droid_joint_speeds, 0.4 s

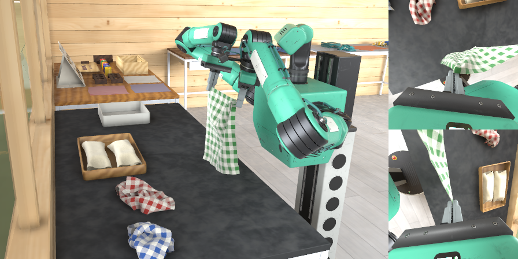R joints 127 37 -77 126 -59 99 4, 360 -113 301, 24 0 -97, 97 0 24, 2. L joints 107 43 -55 127 123 -102 -109, 352 132 307, 11 -24 -96, -43 -89 18, 2. Torso joints 493. Base. Camera 896 1266 649, -31 -89 -33, -95 32 2

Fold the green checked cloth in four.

[-0.18, 0.00, -0.11, -0.09, -0.13, -0.03, -0.13, 1.00, -0.02, 0.05, -0.24, -0.08, -0.11, -0.04, -0.41, 1.00, 0.003, 0.000, 0.000, 0.000]
